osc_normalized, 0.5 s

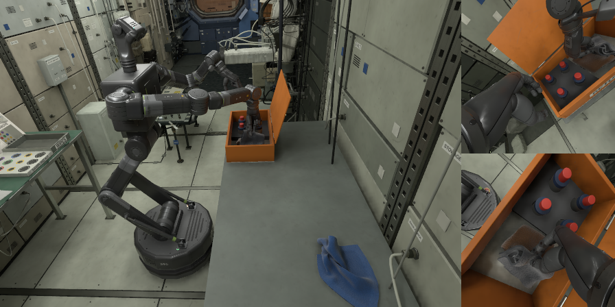R 540 60 82, -1 -60 -80, 0 80 -60, 2, tips 14 29 126, 25 45 124, 8 47 125, -10 43 56, -22 42 51. L 438 302 222, 0 0 -100, -99 17 0, 40, tips 15 -20 124, 24 -74 125, 6 -74 125, -10 -40 66, -21 -39 60. Base. Camera 571 -1217 797, -10 83 -55, 99 7 -7

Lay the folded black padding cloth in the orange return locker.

[-0.009, 0.014, -0.049, 0.079, -0.006, 0.002, 1.00, 0.000, 0.000, 0.000, 0.000, 0.000, 0.000, 0.000, 0.000, 0.000, 0.000, 0.000, 0.000, 0.000, 0.000, 0.000, 0.001, -0.002, 0.000, 0.000, 0.000, 0.000, 0.18, 0.000, 0.000, 0.000, 0.000, 0.000, 0.000, 0.000, 0.000, 0.000, 0.000, 0.000, 0.000, 0.000, 0.000, 0.000, 0.000, 0.000, 0.000]
